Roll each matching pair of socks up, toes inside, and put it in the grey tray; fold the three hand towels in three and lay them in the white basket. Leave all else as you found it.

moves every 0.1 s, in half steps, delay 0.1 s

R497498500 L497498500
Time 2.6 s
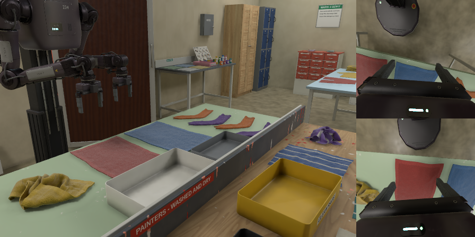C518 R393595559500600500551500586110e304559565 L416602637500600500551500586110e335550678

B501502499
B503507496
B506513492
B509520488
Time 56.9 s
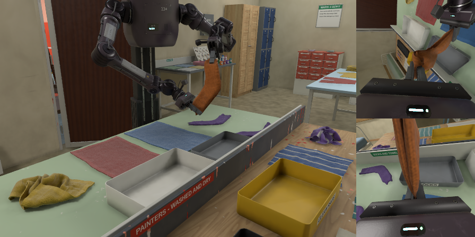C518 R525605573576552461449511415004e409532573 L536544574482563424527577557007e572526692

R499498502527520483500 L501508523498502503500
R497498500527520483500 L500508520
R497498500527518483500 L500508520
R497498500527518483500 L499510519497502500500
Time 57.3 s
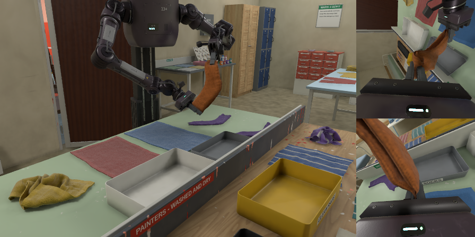C518 R525605574577551461440534428004e407536576 L537547578481561423527578556007e572524700

R497498500526518484500e496510509 L499510519496502502500
R497498500526518484500 L499510519
R497498500527518483500 L499508519499500502500
R497498500527518483500 L499510519498502503500
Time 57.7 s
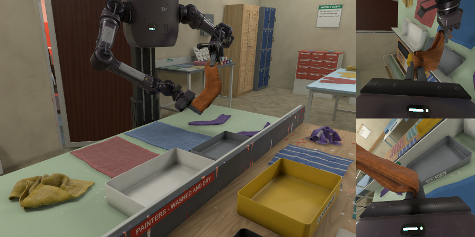C518 R525605573577549460437555445004e405538579 L537549582479560423527580554007e572521706

R497498500527518483500 L499510519
R497498500527518483500 L497510518497502500500
R497498500527518483500 L498510516497502500500
R499498502527518483500 L498512516
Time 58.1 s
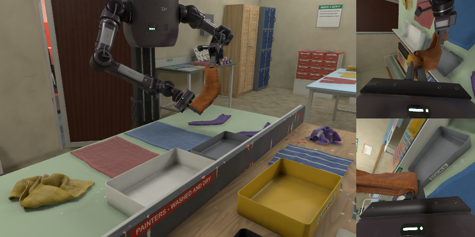C518 R525604573578548460439573468004e403541582 L537552586477558422526581553007e572518712

R499498502527518483500 L498512516499500502500
R497498500527516483500 L495514516498502503500
R497498500527516483500 L495516516496502502500
R497498500527516483500 L497516515
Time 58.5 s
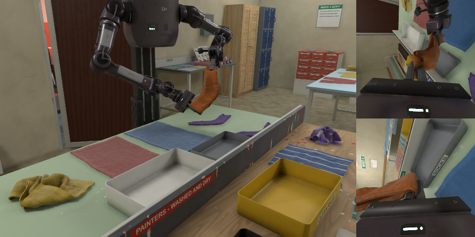C518 R526604573579546459447584492004e401544586 L537555589475557422525582551007e571515717

R498498503527516483500 L497516515497500500500e499486512
R497498500527518483500 L497516515499502502500
R497498500528518481500 L495516514499502502500
R497498500528516481500 L496516512
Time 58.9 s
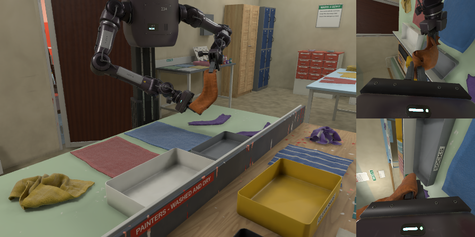C518 R526604573580544459459590517004e400546590 L537559592474556421525583550007e571511720

R497496500527516483500 L496516512496502502500
R497498500527516483500e500506510 L495516511
R499498502528514481500 L495516511
R499498502528514481500 L495516511499502502500
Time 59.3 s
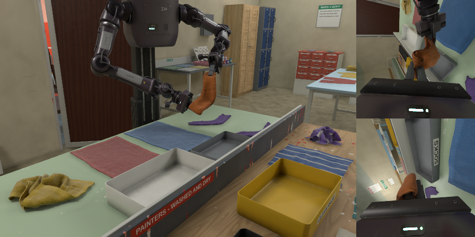C518 R526604573580542458475588540004e399548593 L537563594473554420525584548007e570510722

R497498500527516483500 L496516509498502503500
R497498500527516483500 L494516508
R497498500527514483500 L494516508499500502500
R497498500530514482500 L494516508497502500500
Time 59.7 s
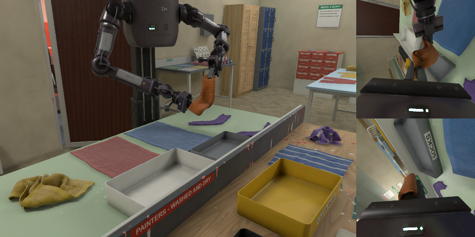C518 R526604573581540458492579560004e398550597 L536567596471553420524585547007e569511724

R497498500530514482500 L494516508497502500500
R497498500528514481500 L495516506498502503500
R499496502527514483500 L494518508
R498498503529514484500 L494520508497500500500
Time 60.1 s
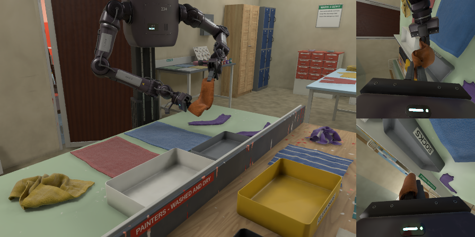C518 R526604573582539458509564577004e397551601 L536571597469551420523586546007e567513725

R497498500528514481500 L493518507497500500500
R497498500527514483500 L494516505499502502500
R497498500523512485500 L494514505499502502500
R497498500517508490500 L495510504
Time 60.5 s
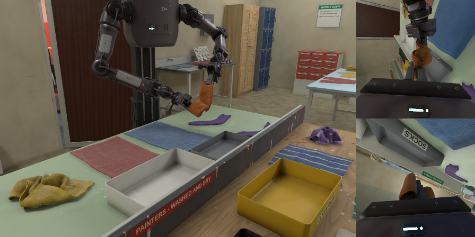C518 R526604573582537457525544586004e397553605 L535575598468550419523587545007e565515725

R497498500510504493500 L496506502
R497498500505502496500 L497502500
hold
hold
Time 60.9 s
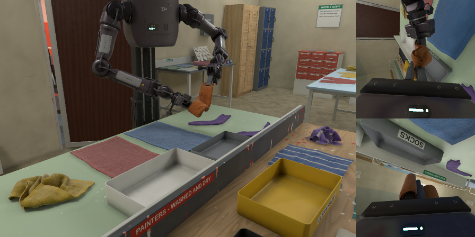C518 R526604573583537458529537588004e396553607 L535576598468549419523587544007e565516726

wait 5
R497498500505504496500 L496502502499502502500
R499496502513506492500 L496506502496502502500
R499496502518508488500 L495510504
R497498500523512485500 L492514504499502502500
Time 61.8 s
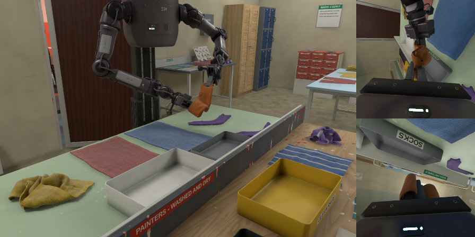C518 R526604573583536457532532589004e396554608 L535577599467548419522588543007e564516726

R496500502530512482500 L493516503499502502500
R499498502531514481500e501504513 L494516501
R497496500531514481500 L493518500496500502500
R497498500531514481500 L493518500
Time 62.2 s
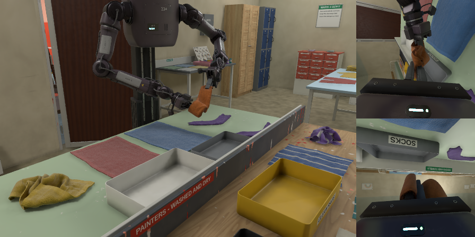C518 R526603573583535457543509590004e396555611 L534581599466547419522588542007e563519725

R497498500531512481500 L493516500499502502500
R497498500531512481500 L493516500499502502500
R497498500530512480500 L494516498497502500500
R499498502530512480500 L494516498497502500500
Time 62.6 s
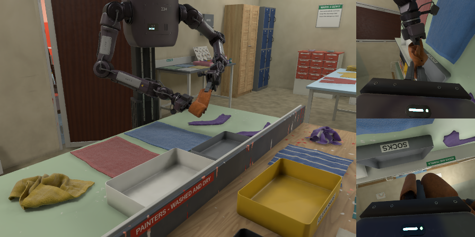C518 R526603573584533457551481584004e397556616 L533585599464545418521589540007e561523725

R497498500531512481500 L492514497498502503500
R497496500531512481500 L492512497
R496498502530512482500 L494510495499500502500
R497498500531512481500 L492510497497502500500
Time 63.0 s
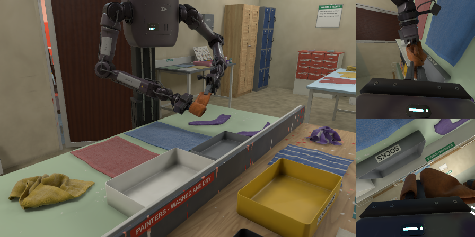C518 R526603573585531457553454571004e397557620 L532589598462543418520590539007e559526723

R499498502531512481500 L492510497497502500500
R497498500531512481500 L494510495499502502500
R499498502531512481500 L495510494498502503500
R497498500531510481500 L494510495
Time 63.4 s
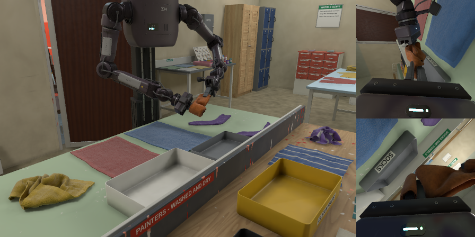C518 R526603573585529456551432553004e398558625 L531591597461542418519591537007e558528722

R497498500531510481500 L494510495497500500500
R497498500531510481500 L493508493497502500500
R497498500531510481500e506500512 L493504493
R497498500531510481500 L495500494499500502500
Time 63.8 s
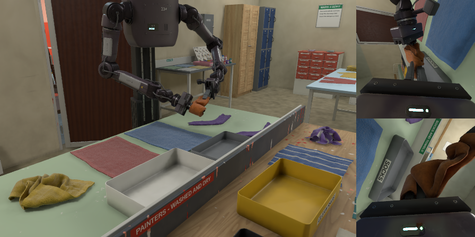C518 R526603573586527456543415530004e400558630 L530594595460540418519592535007e557531720

R499498502531510481500 L496498492498500503500
R497498500531510481500 L496498492496502502500
R497498500530510482500 L497498493
R497498500526508484500 L496498495499502502500
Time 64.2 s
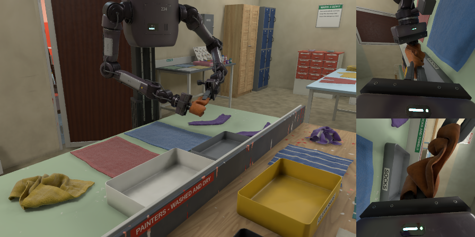C518 R526603573586525456531405506004e401558633 L530594593458538417517593534007e556533719

R497498500518506488500 L495498496
R497498500511504491500
hold
L497498500
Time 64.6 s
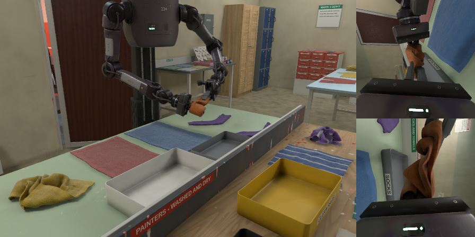C518 R526603573586524455522403490004e403558636 L529594592457537418517593533007e556533718

hold
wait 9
R497498500507502497500 L498498499
R497498500512502494500 L497500498
R498498503520504490500 L496500495
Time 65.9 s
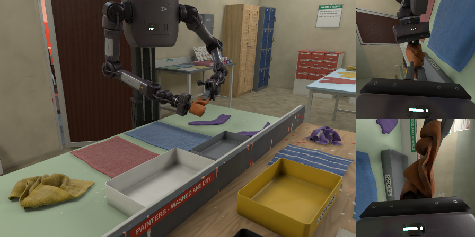C518 R526603573586524455521403488004e403558637 L530594592457537418517593533007e556533717

R498498503525506486500 L496500495
R497498500529508484500 L496500492
R497498500530508482500 L496500492
R497498500530508482500 L496500492
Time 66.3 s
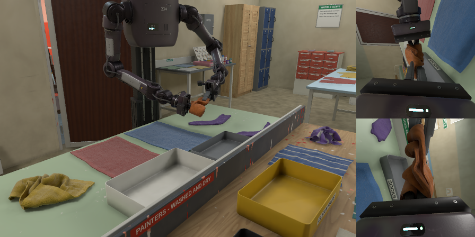C518 R526602573586524456511405470004e404558639 L529594591457537418517593533007e556535716

R497498500530508482500 L496500492
R497498500532508483500 L496500492
R499498502532508483500e510500510 L497500493
R497498500530508482500 L497500493
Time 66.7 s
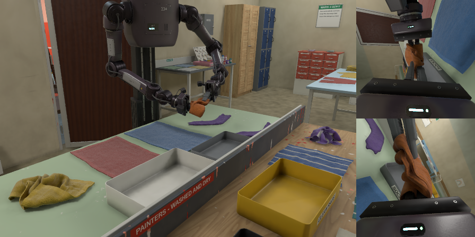C518 R526602573587523456496415448004e407558643 L529595588457537418517593533007e556536715

R497498500530508482500 L496500492
R497498500530508482500 L496500492
R497498500529508484500 L496500492
R497498500528508486500 L497500493
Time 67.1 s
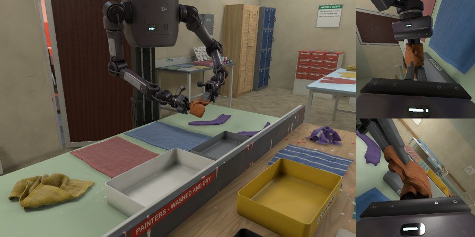C518 R526602573587522456482430431004e409557646 L529595587457537418517593533007e555537713

R497498500525508486500 L496500495
R499498502518504488500 L497500498
R497500500512502494500 L497500498
hold
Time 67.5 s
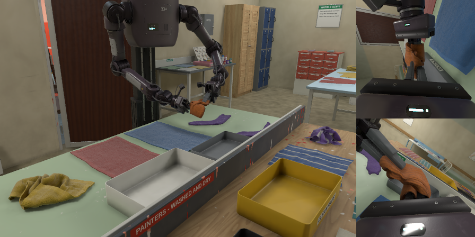C518 R526602573587521455472446420004e412557648 L529595585457537418517593533007e555538712

L497498500
hold
hold
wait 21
R497498500504502498500 L498502503500500497540
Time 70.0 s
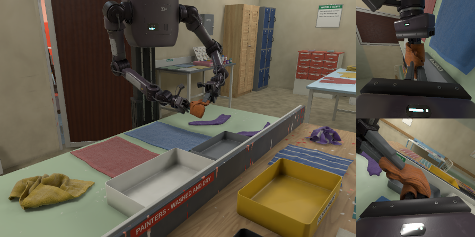C518 R526602573587521456472448419004e412557648 L529595585457537418517593533007e555538712

R497498500506502495500 L501504506500500497540
R496498502509502494500 L503506510500500500540
R496498502510502493500 L503506512500500500540
R497498500513504492500 L505502516501500498540
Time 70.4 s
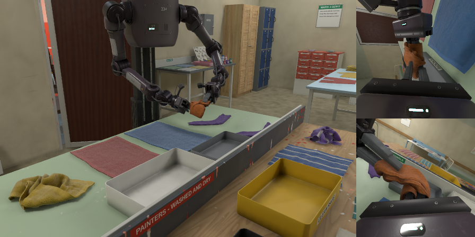C518 R526602573587521455469453417004e413557649 L530597586457538418517593533021e555538712

R497498500514504491500 L507498517504500498540
R497498500514504491500 L506498519505500496540
R497498500514504491500 L508498520505500496540
R497498500514504491500 L509496519504500498540
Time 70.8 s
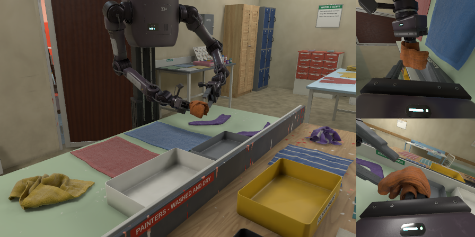C518 R526602573587520455463465414004e414556650 L531597590458541419519591536076e556535715

R497498500514502491500 L508496516504500498526
R497498500514502491500e499500494 L505496514505500496500
R497498500514504491500 L503492510505500496500
R497498500514504491500e496502495 L504488508505500496500
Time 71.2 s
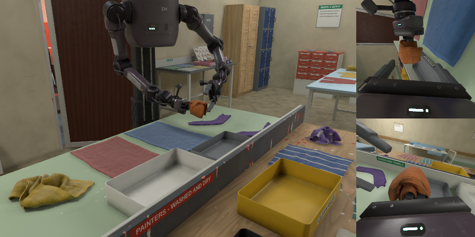C518 R526602573587519455460477412004e415556651 L534596594459545420521590539110e558532717

R496498502514504491500 L504484508507500497500
R497498500514502491500 L503482507507500497500e516482502
R497498500513502492500 L501482506504500498500e513482502
R497498500509502494500 L500486503
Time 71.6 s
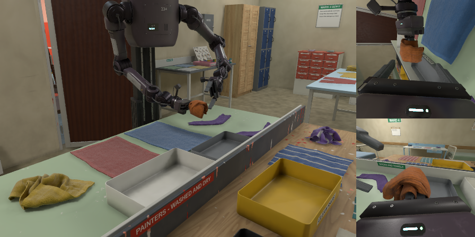C518 R526602573588517455456489411004e415556651 L535593595460549422523587543110e561529718

R496498502505502496500 L499492502501500498500
hold
L497496500
hold
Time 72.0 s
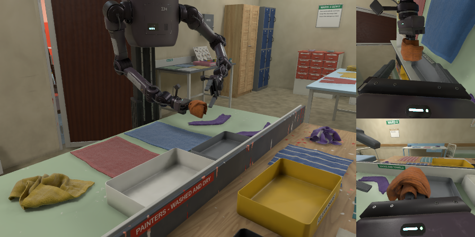C518 R526602573587517455455493411004e415556651 L535592595460550423523587544110e562527718

hold
hold
hold
hold
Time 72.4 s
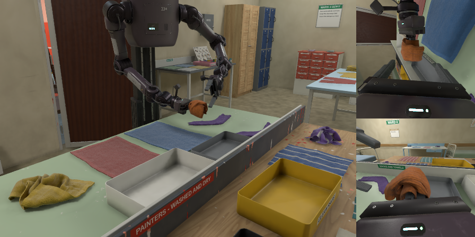C518 R526602573587517455455493411004e415556651 L535591595460550423523587544110e562527718

hold
hold
hold
hold
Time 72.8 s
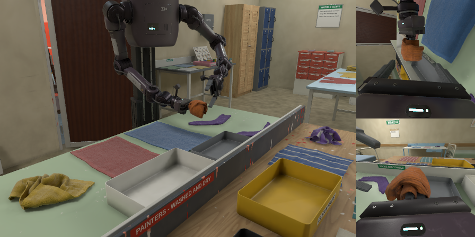C518 R526602573587517455455493411004e415556651 L535591595460550423523587544110e562527718

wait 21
L494494495507500497500
L491488489512500494500
L488484479519500491500
L483486473524500488500
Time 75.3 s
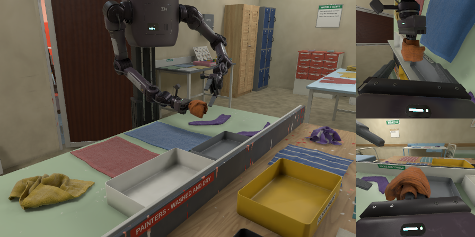C518 R526602573587517455455493411004e415556651 L534590593462556426526583549110e563527717

L484490471528500486500
L483492473529500487500
L484496474529500487500
L486502475529500484500
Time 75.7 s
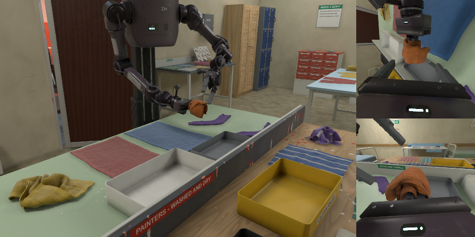C518 R526602573587517455455493411004e415556651 L531588587468573440533568565110e564532705

L485512477529500484500
L485520479529500484500
L487530481529500484500
L487538481528500486500
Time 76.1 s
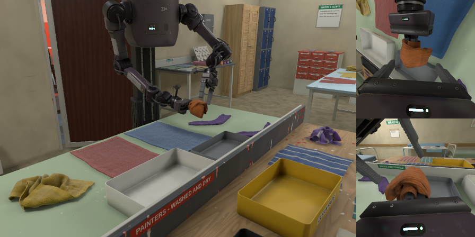C518 R526602573587517455455493411004e415556651 L529592581478588458540548578110e563537686

L487542481516500492500
L487542481505500496500
L488542486
L489538487
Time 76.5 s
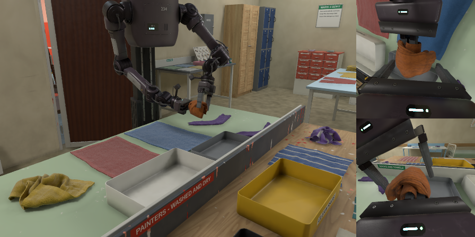C518 R526602573587517455455493411004e415556651 L526602577483593467542537583110e559540672

L493530493
L495518494
L497508498
hold
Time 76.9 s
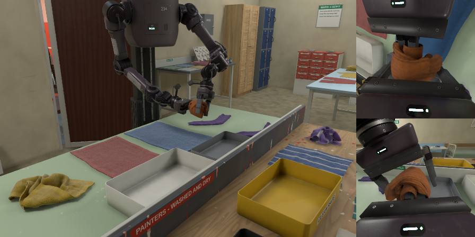C518 R526602573587517455455493411004e415556651 L525608575483593467542537583110e557541671

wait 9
L497498500500500500497
hold
hold
hold
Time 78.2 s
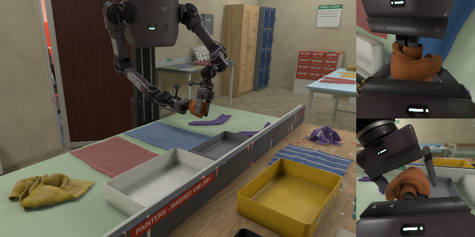C518 R526602573587517455455493411004e415556651 L525608575483593467542537583110e556541671

L497498500500500500497
hold
L497498500500500500497
hold
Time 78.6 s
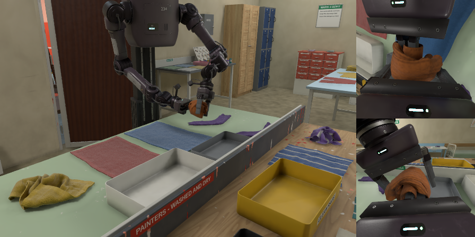C518 R526602573587517455455493411004e415556651 L525608575483593467542537583103e556541671

L497498500500500500497
hold
L497498500500500500497
hold
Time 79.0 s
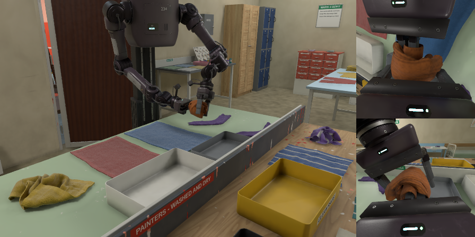C518 R526602573587517455455493411004e415556651 L525608575483593467542537583097e556541671

L499498502500500500497
hold
L499500502500500500497
hold
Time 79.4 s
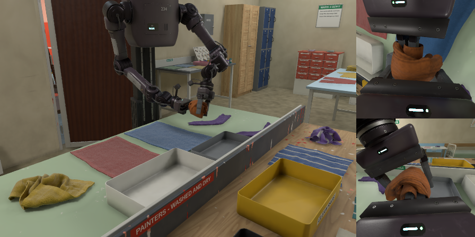C518 R526602573587517455455493411004e415556651 L525607575483593467542537583091e556541671

L497498500500500500497
hold
L497498500498500499497
hold
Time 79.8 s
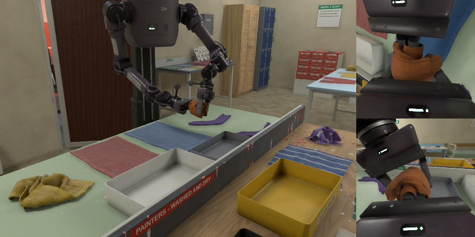C518 R526602573587517455455493411004e415556651 L525608575483593467542537583085e556541671

L498500503500500500497
hold
L499498502500500500497
L497498500
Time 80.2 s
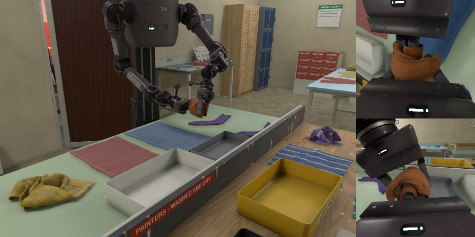C518 R526602573587517455455493411004e415556651 L525608575483593467542537583080e556541671

L497498500500500500497
hold
L499498502500500500497
hold
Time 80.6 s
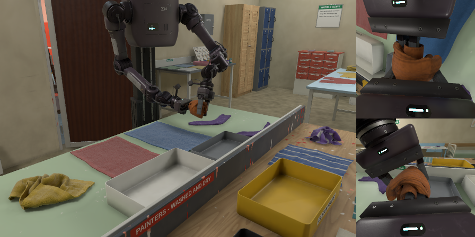C518 R526602573588517455455493411004e415556651 L525608575483593467542537583074e556541671

L498500503501500498497
hold
R497498498 L498500503500500500497
hold
